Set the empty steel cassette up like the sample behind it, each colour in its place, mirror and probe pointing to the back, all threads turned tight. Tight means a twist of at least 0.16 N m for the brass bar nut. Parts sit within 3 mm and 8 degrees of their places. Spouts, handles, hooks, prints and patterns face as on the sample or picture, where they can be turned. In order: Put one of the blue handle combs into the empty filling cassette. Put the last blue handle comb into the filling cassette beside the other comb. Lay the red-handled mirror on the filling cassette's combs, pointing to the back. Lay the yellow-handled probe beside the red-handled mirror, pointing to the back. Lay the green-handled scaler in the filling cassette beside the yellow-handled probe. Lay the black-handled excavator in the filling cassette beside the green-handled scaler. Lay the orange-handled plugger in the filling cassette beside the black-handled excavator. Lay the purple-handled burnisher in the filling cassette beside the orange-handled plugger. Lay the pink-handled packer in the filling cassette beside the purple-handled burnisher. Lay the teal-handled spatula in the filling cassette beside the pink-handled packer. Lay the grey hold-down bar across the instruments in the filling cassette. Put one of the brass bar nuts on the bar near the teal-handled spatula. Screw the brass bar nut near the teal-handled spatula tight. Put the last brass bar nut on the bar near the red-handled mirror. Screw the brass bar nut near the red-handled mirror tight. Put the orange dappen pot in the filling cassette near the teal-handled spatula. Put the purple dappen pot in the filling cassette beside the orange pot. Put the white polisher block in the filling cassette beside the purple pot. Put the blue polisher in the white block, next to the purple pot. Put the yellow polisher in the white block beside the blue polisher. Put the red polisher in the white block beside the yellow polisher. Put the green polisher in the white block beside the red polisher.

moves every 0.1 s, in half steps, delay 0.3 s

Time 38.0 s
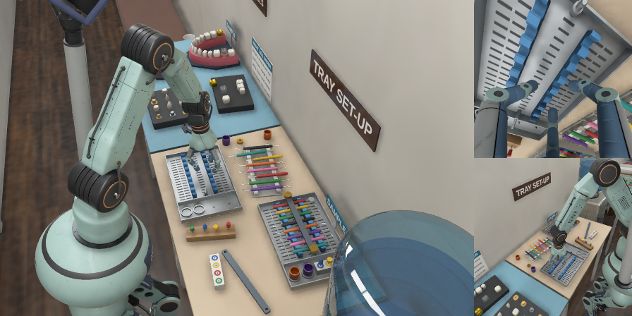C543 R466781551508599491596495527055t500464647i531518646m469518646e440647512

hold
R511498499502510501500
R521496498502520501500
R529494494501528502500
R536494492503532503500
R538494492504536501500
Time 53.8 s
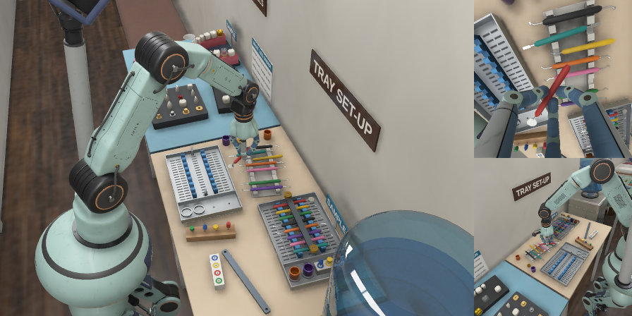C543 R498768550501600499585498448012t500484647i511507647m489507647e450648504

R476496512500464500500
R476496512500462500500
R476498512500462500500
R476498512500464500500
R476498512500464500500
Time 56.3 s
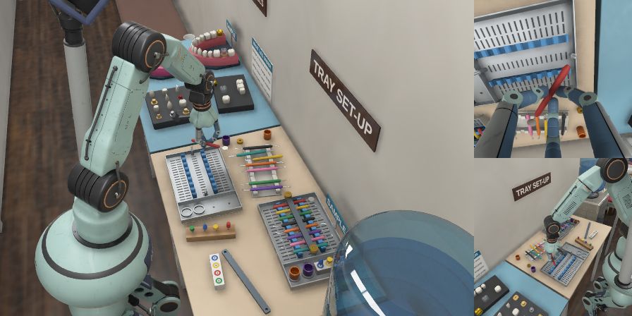C543 R464768565501600501534498594012t500484647i511507647m489507647e437644509

R476510512500464500500
R476512512499464502500
R476514512501466502500
R485508508502478501500
hold
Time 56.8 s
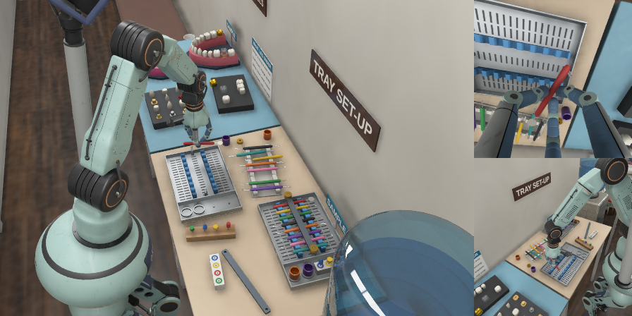C543 R458771569500600501499499600012t500484647i511507647m489507647e435645512

hold
hold
R491512504500486500500
R481524509500472500500
R483528510500476500500
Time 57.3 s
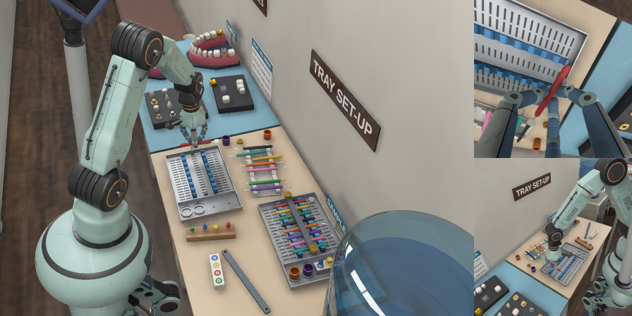C543 R456772570500600502490498599012t500484647i511507647m489507647e435645513

R492524506500488500500
R498514499
R500504500500498500500
hold
hold
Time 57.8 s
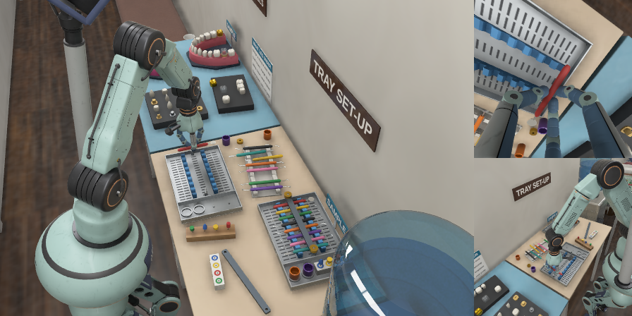C543 R453778571500600502474498597012t500484647i511507647m489507647e435648517

hold
R500510500498500501500
R500522500496500505500
R500530500
R500532500
R499526498
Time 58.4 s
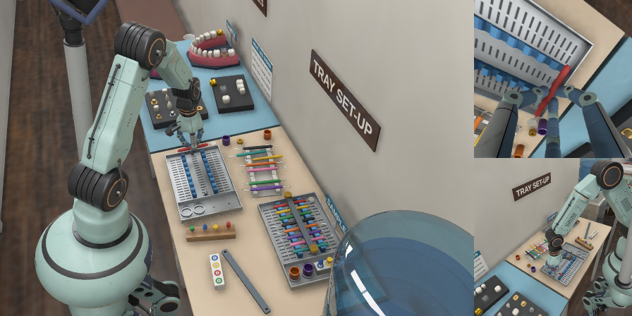C543 R452779571499600501473499596012t500484647i511507647m489507647e437649519

R501516498
R500508500
hold
hold
hold
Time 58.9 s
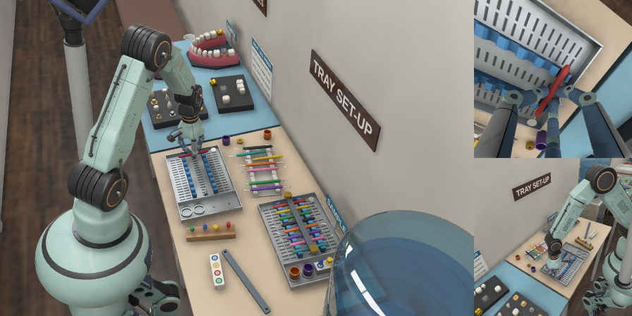C543 R453786571497600500474499596012t500484647i511507647m489507647e438652522

Rt500490500i499500500m496502500
Rt500486499i500499500m494503500
Rt500483499i501500500m492504500
Rt500496500i501500500m497501500
Rt500505501m502499500
Rt500509501
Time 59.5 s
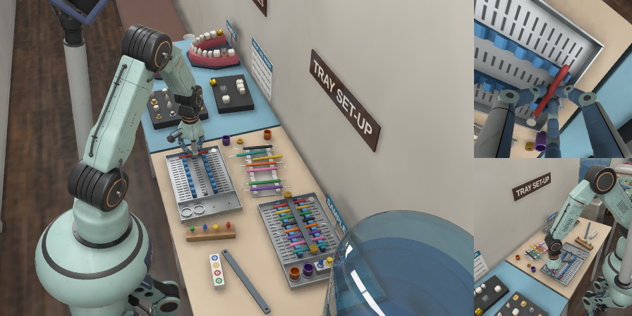C543 R452786571497600500474499596021t500474646i511506647m485508646e438652522

Rt500507500
Rm502499500
hold
hold
R500484500
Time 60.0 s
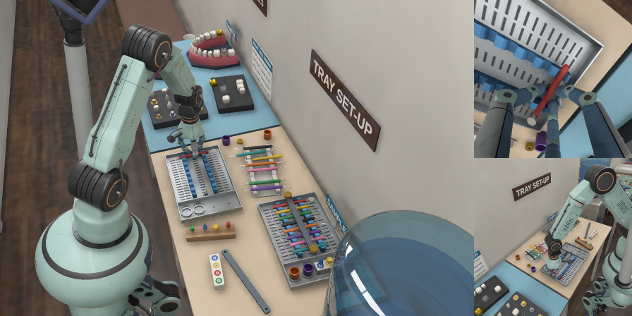C543 R452786571497600500474499596019t500478647i512507647m486508646e438652522

R502462501
R504432499500504500500
R509410498500510500500t500499500i501501499
R516406496500520500500
R522420496499528502500i501501500
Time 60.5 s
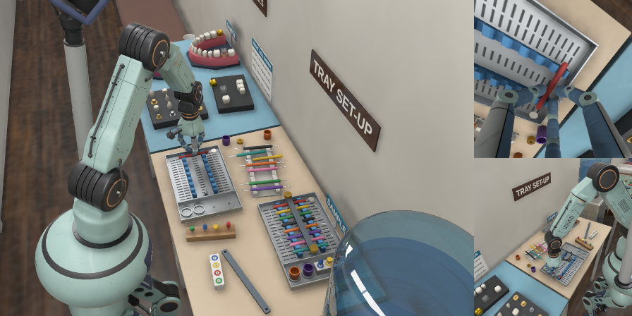C543 R453778571497600500475499597018t500478646i512506647m487508646e436648517

R524438497499534502500
R525454499500538500500
R526464497498538499500
R526472497500536500500
R526480497500536500500
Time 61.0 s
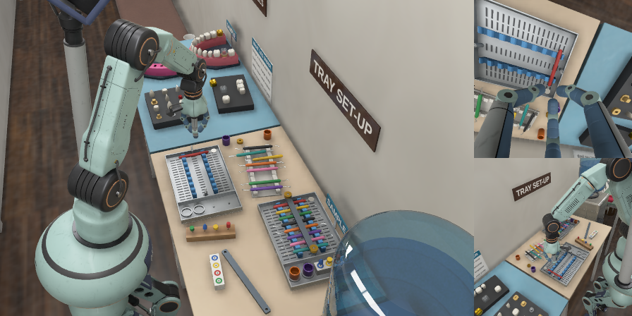C543 R458758570497600501501499600019t500477646i513508647m487508646e433641506

R524484497500538500500
R524488497500538500500
R524490497500536500500
R524494497500536500500
R526496497500538500500
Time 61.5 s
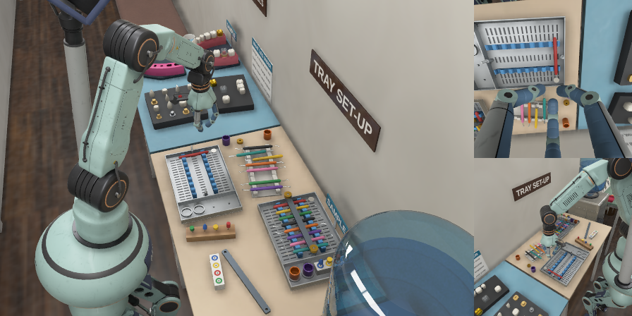C543 R465752569498600502536499593019t500477646i513508647m487508646e434641504

R524498497500538500500
R524498497501536498500
R524500497501536498500
R523502498500536500500
R523504498500536500500
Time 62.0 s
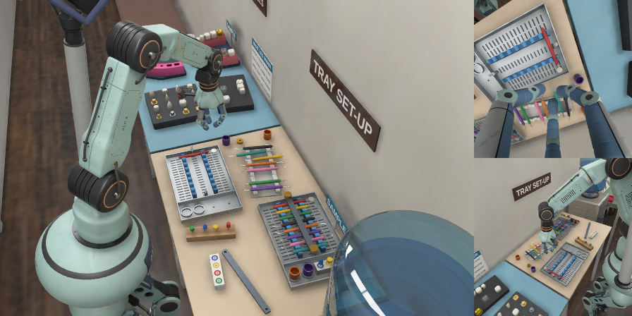C543 R472751569499600503566499575019t500477646i513508647m487508646e435641504

R526504497500538500500
R524504497501538498500
R524506497501536498500
R524508497500536500500
R524508497500536500500
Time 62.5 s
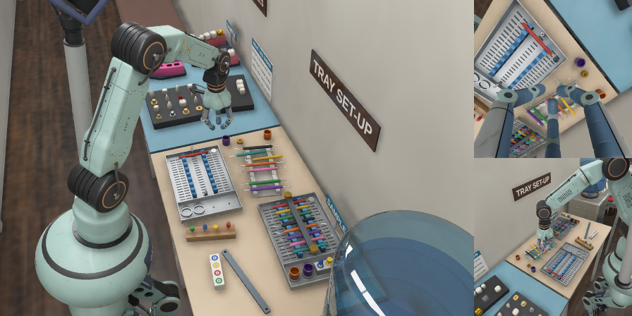C543 R479752568500600503588498547019t500477646i513508647m487508646e438642504

R524508497501538498500
R524510497501536498500
R524512497500536500500
R523512498500536500500
R523512498500538500500
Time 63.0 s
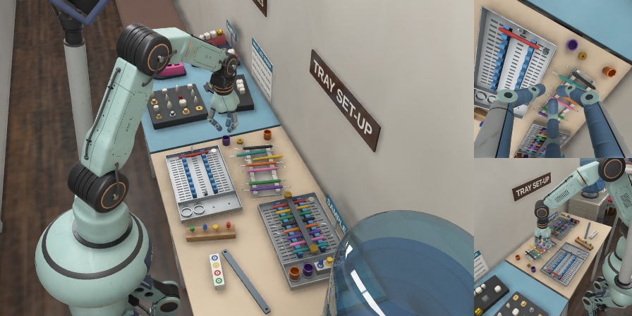C543 R485754567502600503599498514019t500477646i513508647m487508646e441644506

R526512497501538498500
R526514497501536498500
R524514497500536500500
R524514497500538500500
R523516498501536498500
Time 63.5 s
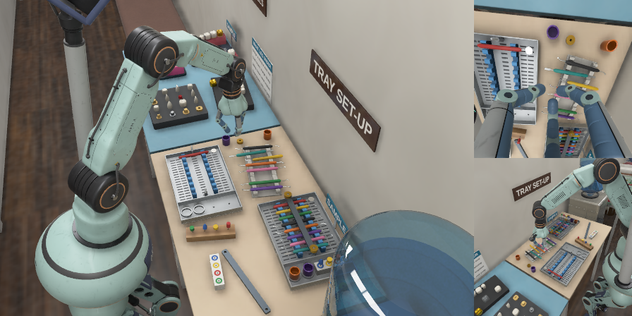C543 R492758566503600502598497480019t500477646i513508647m487508646e445647508

R523516498501536498500
R524516497500538500500
R524518497500536500500
R524518497501536498500
R524520497501538498500
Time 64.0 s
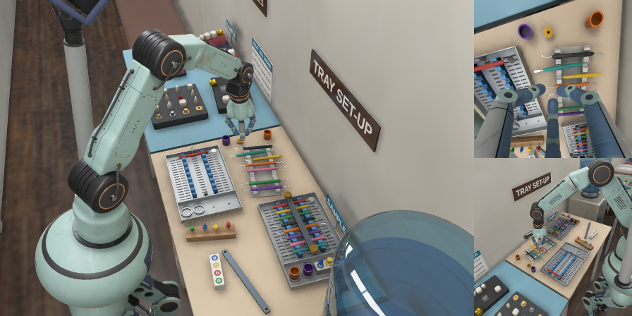C543 R499762565504600501584497446019t500477646i513508647m487508646e449651510

R524520497500538500500
R524520497500536500500
R524522497500536500500
R524522497500536500500
R523524498500536500500
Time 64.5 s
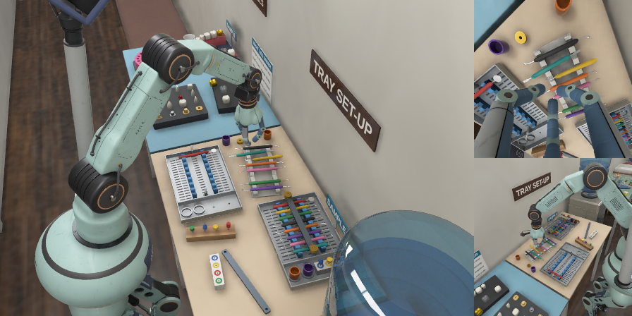C543 R505767565504600499561497421019t500477646i513508647m487508646e454655512

R523526498501536498500
R522526496499536498500
R515516498498522499500
R504504499500506500500
hold
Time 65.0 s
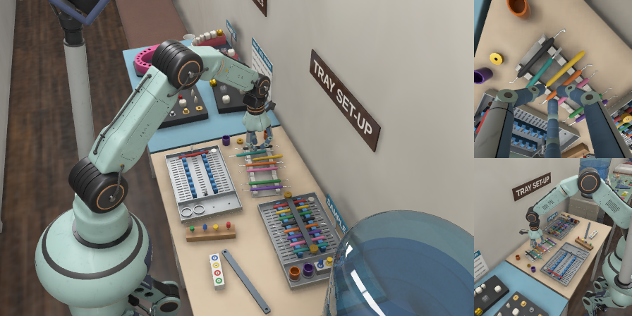C543 R512774564504600497530496405019t500477646i513508647m487508646e459661515

hold
R511516499500516500500
R519530499500528500500
R517532499500524500500
R509524498500514500500
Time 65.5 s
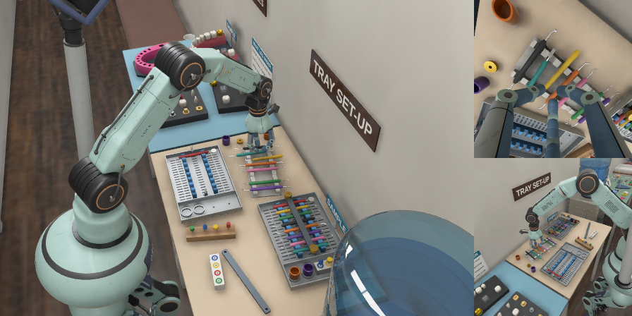C543 R513776563504600497523496403019t500477646i513508647m487508646e460663515

R502514499
hold
hold
hold
hold
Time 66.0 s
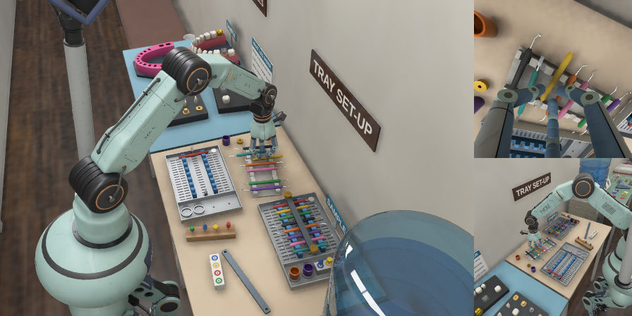C543 R515781563503600497511496401018t500477646i513507647m487507646e463667517

Ri499499499m502499500
hold
Ri499499500
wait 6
R501506498496500499500
R501514498493502496500
R500522500491502495500
R500522500490500497500
R501520498
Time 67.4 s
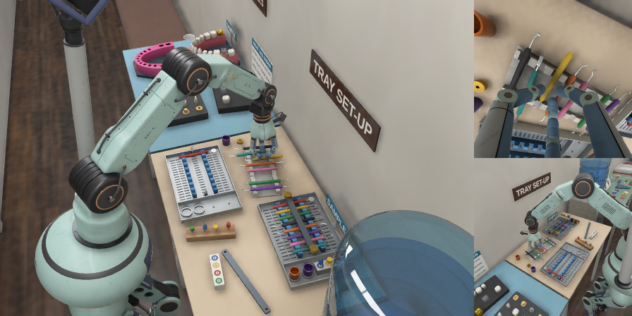C543 R515782563504600494511494401017t500477646i512507647m489507646e463668518

R501514498
R501506498
Ri500501500
hold
hold
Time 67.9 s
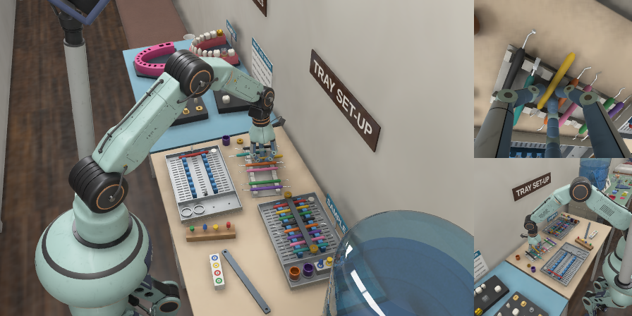C543 R515787562506599490511489401017t500477646i511506647m489506646e464671520

Rt500503500i497498500m503498500
hold
Rt500503500
hold
Rt500503500m502499500
Rt500504500
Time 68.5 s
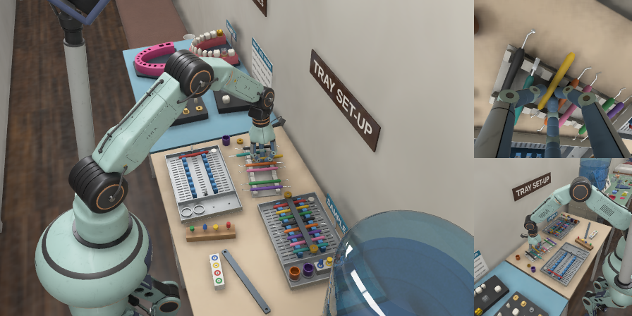C543 R515787562506599490511489401011t500480647i509505647m491505647e464671520

Rt500505500m503499500
Rt500505499m503498499
Rt500504498
Rt500504496i500499500m502497497
hold
hold
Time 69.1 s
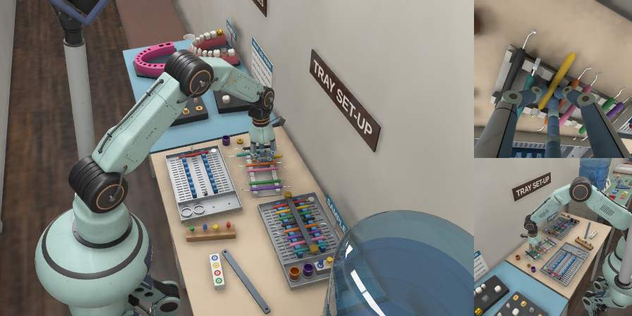C543 R515787563506599490511489401010t500481648i509505647m492506647e464670520

R496496501
R488494499499500502500
R480494498499500504500
R476498497500500506500
R480502498
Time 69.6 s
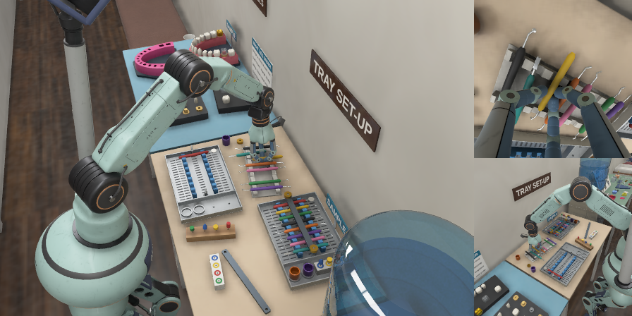C543 R514786562505599490511489401010t500482645i509505647m492506646e463670520

R486506498499500504500
R490504499
hold
hold
hold
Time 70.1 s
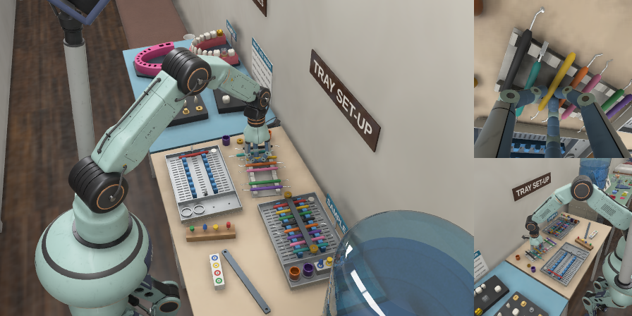C543 R510786562501599489511489401009t500482645i509506647m492505646e462669520

Rt500497500i503501500m497502500
Rt500495500i504501499m496503500
Rt500494500i505501499m495503500
Rt500498500i501500500m498501500
Rt500501501i499500501m501499501
Rm502497501
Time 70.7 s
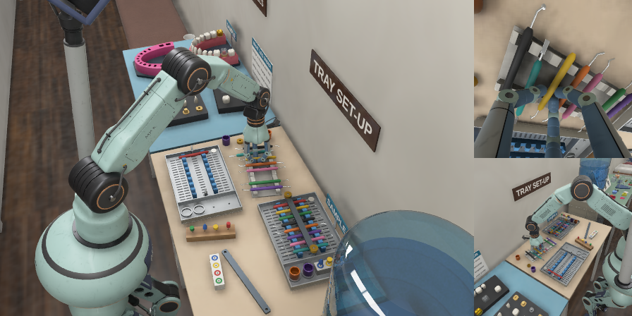C543 R509786562501599489511489401015t500478645i511506646m490507646e462669520

Rt500502500i498500500
Rt500501500m501499500
Rt500499500
hold
hold
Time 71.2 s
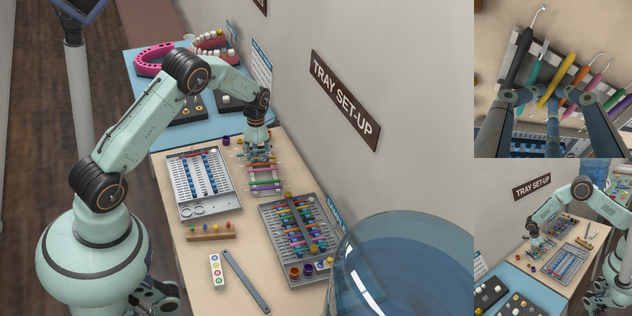C543 R509786562501599489511489401014t500478646i511506647m490505646e462669520

R502490501m499500500
R503478503502500501500
R509464505504500501500
R515460506506500502500
R519474506508500502500
R518494503506500502500
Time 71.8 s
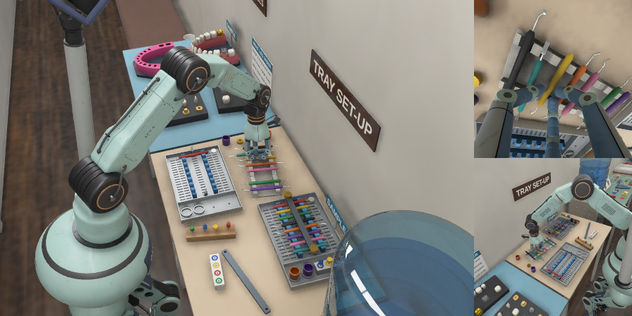C543 R510782562501600491511491401015t500477646i511506647m490506646e461667518

R510510501504500501500
R502514501
R500510500
R500504500
hold
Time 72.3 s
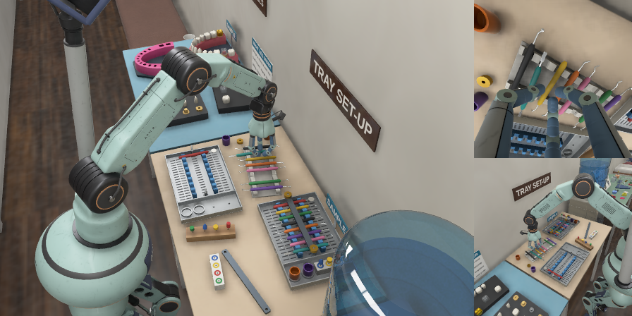C543 R514780563500600495511495401015t500477646i511506647m490506646e463667517

hold
hold
Rt500504500i506503500m494504500
hold
Rm495503500
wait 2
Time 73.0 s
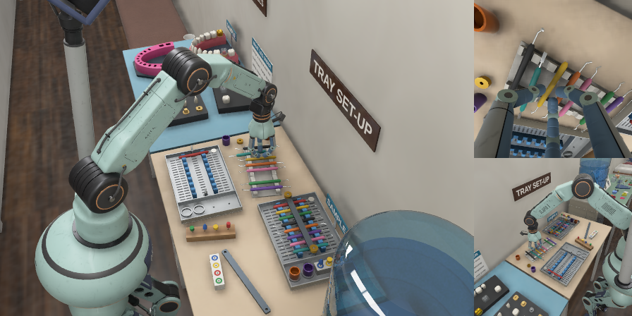C543 R514781563500600495511495401019t500480646i514508646m486508646e463667517

R500514500498500499500
R499526498
R498528499
R500522500
R500514500
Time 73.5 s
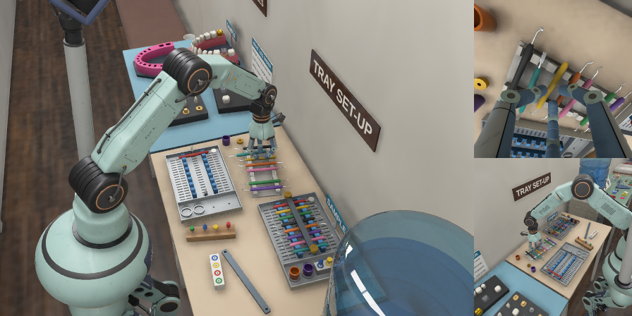C543 R513784563500600494511494401022t500481646i516509647m484509646e464669518

hold
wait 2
Rt500504500i495497500m504497500
hold
Rm504498500
Rt500503500i497498499m504498499
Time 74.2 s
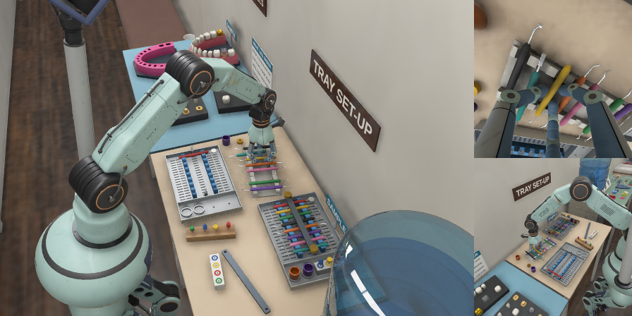C543 R513787563500600494511494401020t500482646i516509647m484509647e464670519

Rt500504500i496497499m505497499
Rt500505500i495497498m506496499
Ri494496497m506495498
Rt500506497
Rt500506495i495495496m504495496
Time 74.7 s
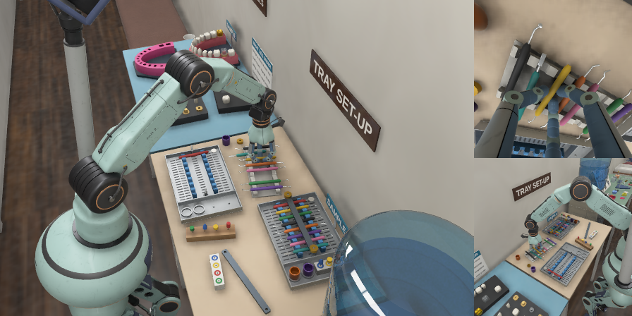C543 R513787563500600494511494401013t500484648i512507647m488507647e464670519

hold
hold
hold
R500488500
R500476500
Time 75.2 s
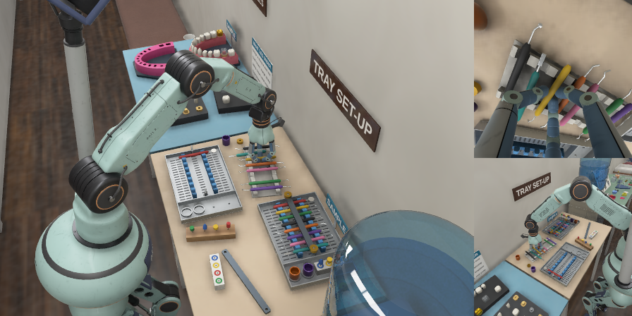C543 R513787563500600494511494401011t500484646i510506646m489506646e464670519

R496462499500494500500
R490454499500486500500
R483454501500474500500
R479466502498466499500
R477476502498464499500
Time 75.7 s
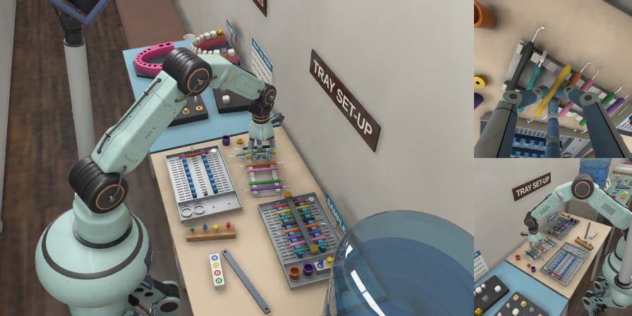C543 R512779563500600494516494401011t500484646i510506645m489506646e462666517

R477480500500464500500
R477484500499464502500
R477488502499462502500
R477490502500464500500
R477490500500464500500
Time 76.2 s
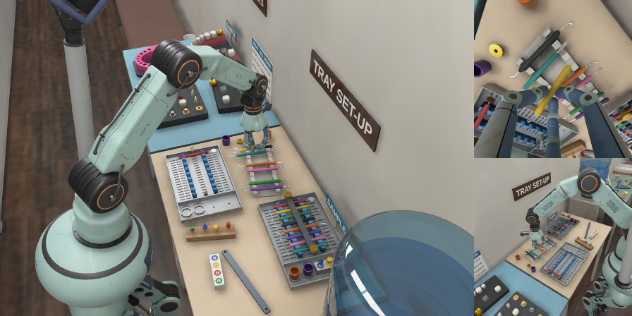C543 R506772563502600494547494412011t500484646i510506645m489506646e456659515

R477492500500464500500
R477494502500462500500
R477496502499464502500
R479494502500464500500
R479494502500464500500
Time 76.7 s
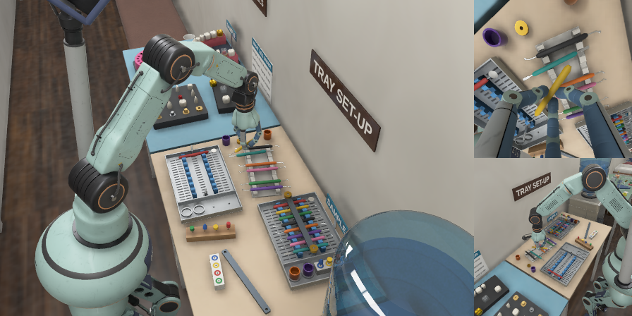C543 R500770563504600496575494434011t500484646i510506645m489506646e452655513

R475496499500464500500
R477498500500462500500
R477498500500462500500
R477498502499464502500
R477500502500464500500
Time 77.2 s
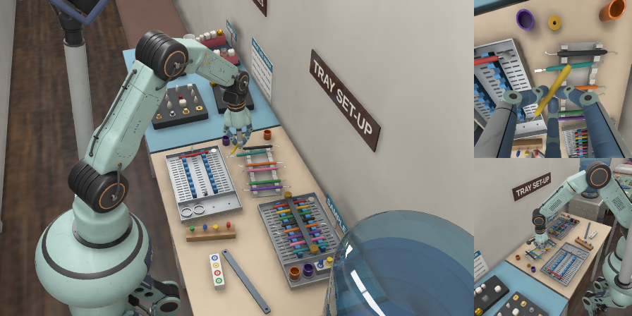C543 R494769564506600498593494464011t500484646i510506645m489506646e448651512

R477500502500464500500
R477500500500464500500
R479500500500464500500
R477500502500464500500
R477500502500464500500
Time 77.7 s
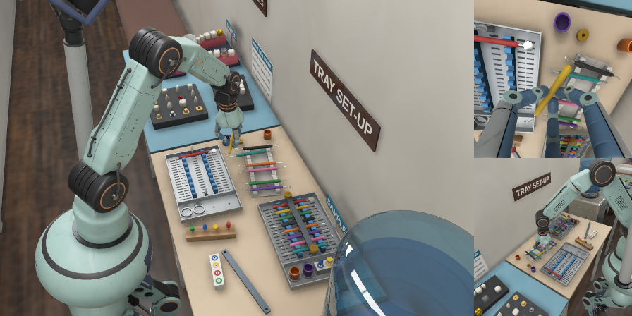C543 R488769564506600500600494498011t500484646i510506645m489506646e445649510

R477502502499464502500
R477502500499464502500
R477502500500462500500
R477502502500462500500
R477502502500464500500
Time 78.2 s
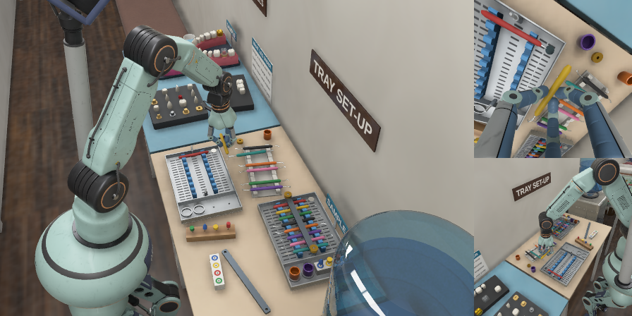C543 R481769564505600501595494532011t500484646i510506645m489506646e443647510

R477504500500464500500
R479504500500464500500
R479504502500464500500
R477504502500464500500
R477506500500464500500
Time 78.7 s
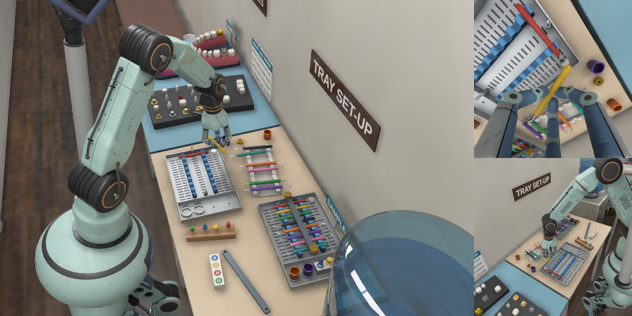C543 R475770564505600503578494562011t500484646i510506645m489506646e440646509

R477506500500464500500
R477506502500464500500
R477506502500462500500
R477506502500462500500
R477508502500464500500
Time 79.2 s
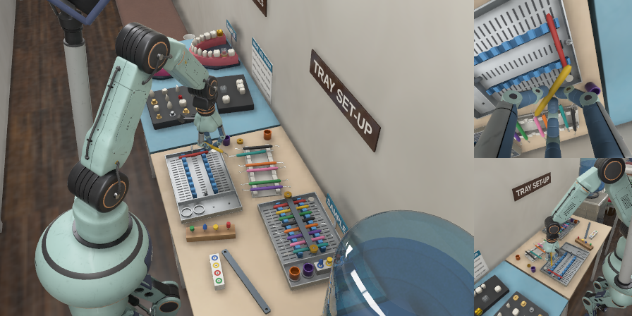C543 R469771565504600505552494585011t500484646i510506645m489506646e438645509

R477510500499464502500
R479510500499464502500
R479512502500464500500
R477512502500464500500
R477514500500464500500
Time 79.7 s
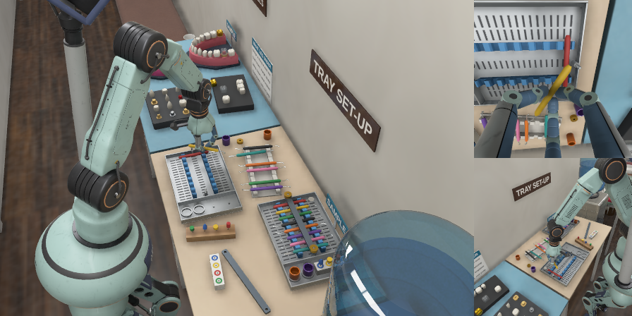C543 R462774565501600506520494598011t500484646i510506645m489506646e437645510

R479516500500466500500
R487510502500478500500
R496504501
hold
hold
